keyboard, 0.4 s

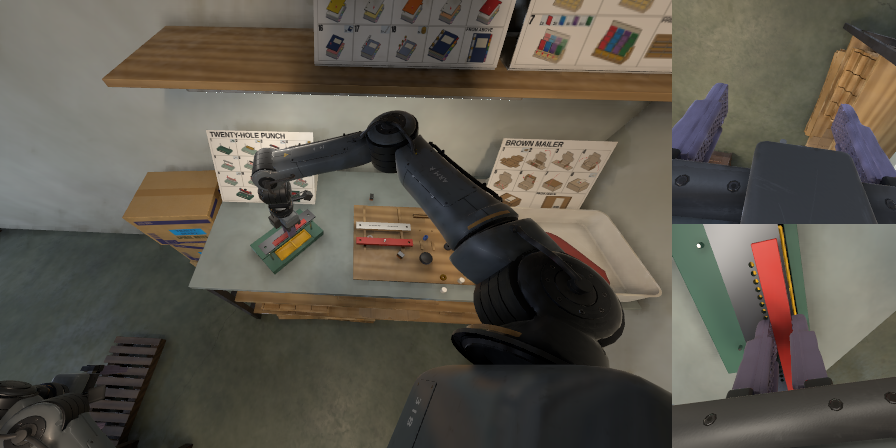R -160 665 391, -1 100 0, 70 0 -71, 17. L -537 660 -64, 0 100 0, 0 0 100, 94. Base. Camera 811, 0 85 53, 100 0 0

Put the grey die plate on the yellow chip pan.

R> d2 f8 x17
